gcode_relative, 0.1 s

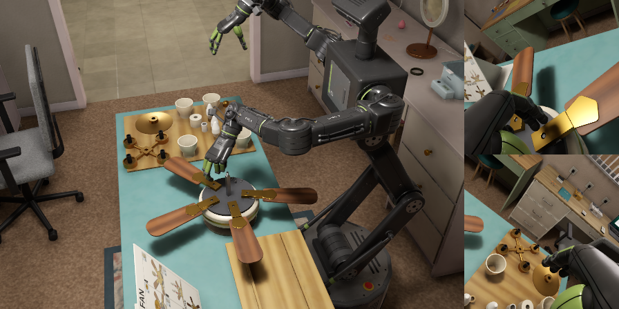R 410 -275 431, 0 0 -100, 100 0 0, 96, tips 15 -12 123, 21 106 124, 4 106 125, -13 107 122, -28 104 102. L 543 67 147, 0 1 -100, -80 -60 -1, 53, tips 15 -14 124, 24 -83 126, 7 -82 127, -10 -40 66, -22 -39 60. Base. Camera 721 1292 1220, -15 -76 -63, -98 22 -4

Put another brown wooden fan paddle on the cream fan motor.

T1 G91 G1 X-1.4 Y-0.3 Z0.4
T2 G91 G1 X-3.6 Y9.0 Z21.7 A-0.2 B0.2 C1.1 S51.3
T2 M100 (index) 0.0 1.7 -0.4
T2 M100 (middle) -0.7 1.9 -1.3
